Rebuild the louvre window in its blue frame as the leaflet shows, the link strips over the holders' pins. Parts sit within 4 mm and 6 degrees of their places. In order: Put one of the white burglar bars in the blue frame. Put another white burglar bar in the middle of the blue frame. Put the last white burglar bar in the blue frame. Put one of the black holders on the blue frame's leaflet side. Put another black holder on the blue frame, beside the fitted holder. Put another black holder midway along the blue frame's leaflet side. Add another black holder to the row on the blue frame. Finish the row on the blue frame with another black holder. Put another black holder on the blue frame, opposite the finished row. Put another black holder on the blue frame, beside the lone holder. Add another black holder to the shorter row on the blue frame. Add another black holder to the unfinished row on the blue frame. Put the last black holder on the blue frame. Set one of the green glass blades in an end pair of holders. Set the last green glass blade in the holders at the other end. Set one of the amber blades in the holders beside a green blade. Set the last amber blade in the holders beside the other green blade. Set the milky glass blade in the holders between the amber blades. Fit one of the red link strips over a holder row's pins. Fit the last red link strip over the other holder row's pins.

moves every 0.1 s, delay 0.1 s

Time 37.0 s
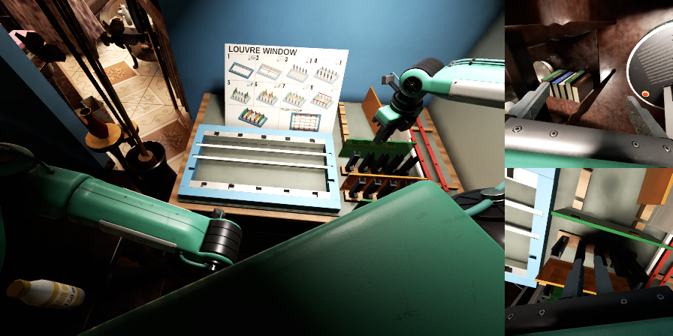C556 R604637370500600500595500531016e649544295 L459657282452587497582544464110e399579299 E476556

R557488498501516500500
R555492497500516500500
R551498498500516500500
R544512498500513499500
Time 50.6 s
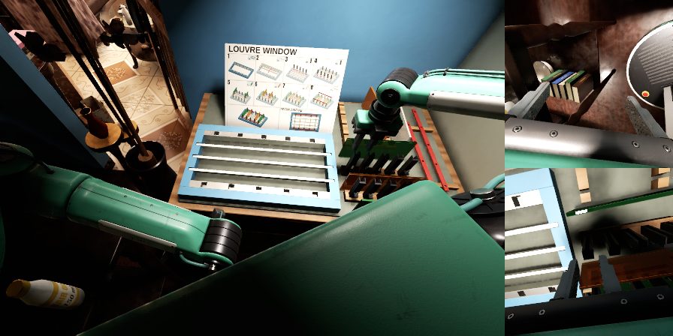C556 R584641366500600501600500490030e646554304 L459657282452587497582544464110e399579299 E476556

R499513499
R499519499
R500522499
R499522498
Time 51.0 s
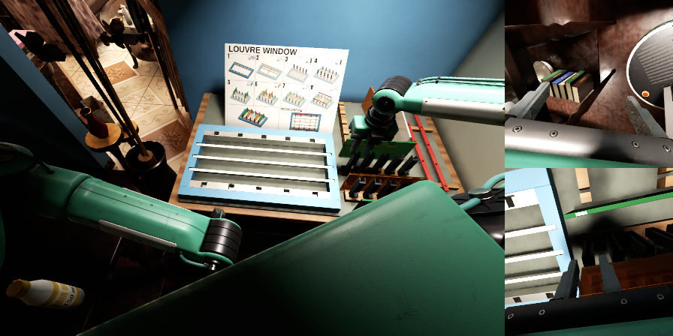C556 R584649366500600501600500490030e645558306 L459657282452587497582544464110e399579299 E476556

R499520498
R500516499
R500510498
R499504499
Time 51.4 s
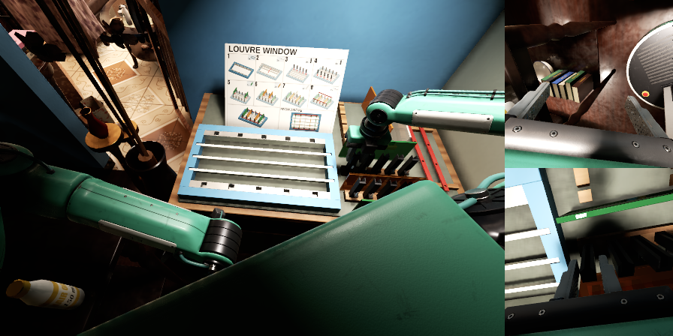C556 R584657366500600501600500490030e644561307 L459657282452587497582544464110e399579299 E476556

hold
hold
R500499498500500500470
hold
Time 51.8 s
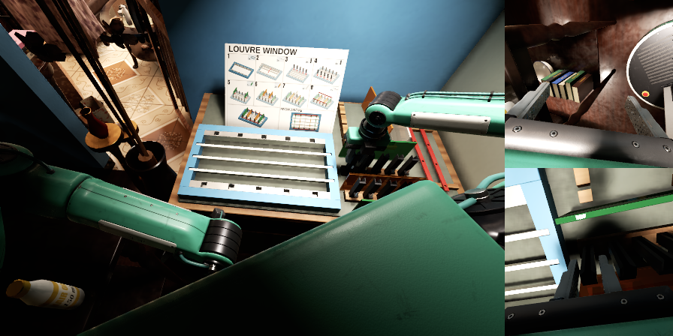C556 R584657366500600501600500490024e644561307 L459657282452587497582544464110e399579299 E476556

hold
hold
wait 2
R499490499
R499479499
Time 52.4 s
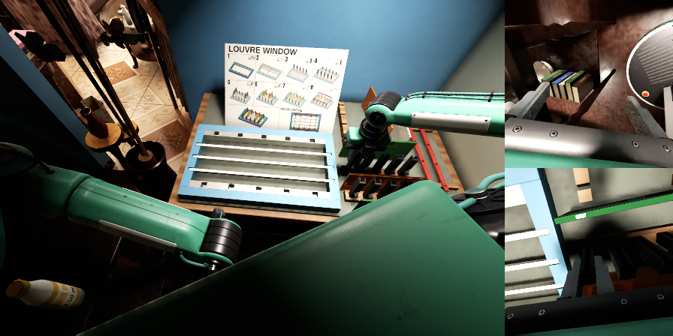C556 R584656366500600500600500490017e644561307 L459657282452587497582544464110e399579299 E476556

R496469500501497500500
R490463502501492500500
R477466506500483500500
R466473510500474500500
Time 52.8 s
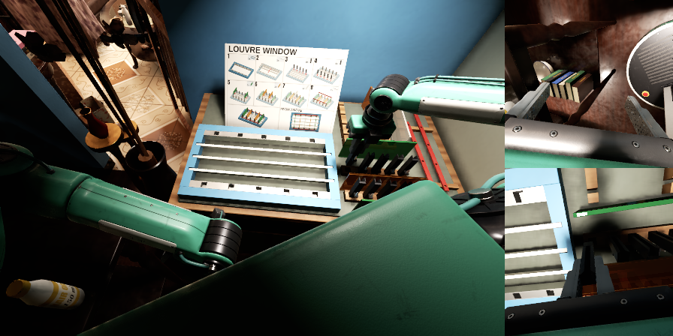C556 R577641369500600501600500510017e644559307 L459657282452587497582544464110e399579299 E476556

R457484514500467499500e481531528
R451491515500463499500
R449495516500462499500
R450497514500462500500
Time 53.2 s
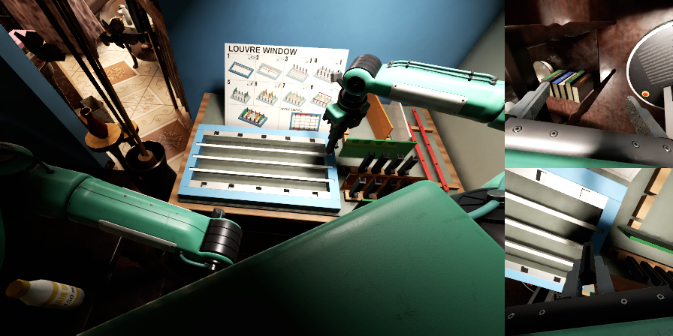C556 R559637374500600500583499555017e634573320 L459657282452587497582544464110e399579298 E476556

R450497515500462500500
R450497515501461500500
R449498515501461500500
R450498515500462500500
